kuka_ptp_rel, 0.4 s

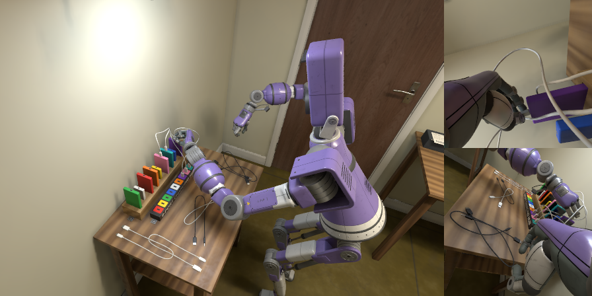R joints 95 74 -77 102 112 -54 -54, 464 -269 121, 2 3 -100, 34 94 3, 12, tips 17 28 107, 17 67 107, 6 43 74, -10 40 66. L joints 75 14 -45 71 67 -17 -97, 724 -32 172, 95 -12 -30, 6 98 -21, 0, tips 14 -41 123, 25 -56 125, 7 -56 126, -10 -43 56. Torso joints 399. Base. Camera 182 872 1049, 24 -71 -66, -92 -38 8

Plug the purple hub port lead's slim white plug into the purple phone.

R: PTP_REL {A1 -0.03, A2 0.32, A3 0.01, A4 0.41, A5 -0.01, A6 0.14, A7 0.06}
L: PTP_REL {A1 -0.36, A2 -0.11, A3 1.80, A4 2.37, A5 -4.98, A6 -2.23, A7 4.29}
L: GRIP(13.5)
L: SET_thumb({thumb_x -6.7, thumb_y 51.1, thumb_z 26.0})
L: SET_index({index_x 5.8, index_y -27.5, index_z 10.9})
L: SET_middle({middle_x 2.1, middle_y -29.1, middle_z 13.0})
L: SET_ring({ring_x 0.0, ring_y 0.2, ring_z 8.4})
